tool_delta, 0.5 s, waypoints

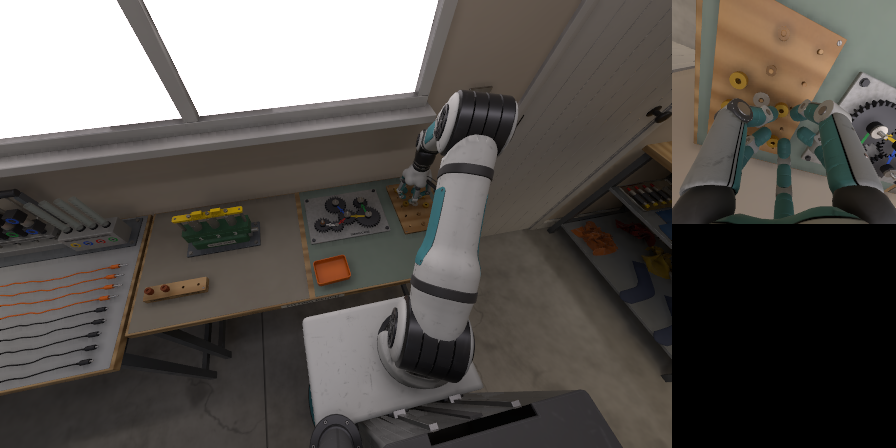R 294 775 659, -1 100 0, -94 0 35, 34, tips 0 -25 146, 24 -8 146, 15 20 147, -15 20 146, -24 -7 147. Base. Head -12 56. Camera 854, 0 83 56, 100 0 0

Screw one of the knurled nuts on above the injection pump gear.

R471423508500499485500t500500500i499499500m500500500r500500500l500500500 E499500
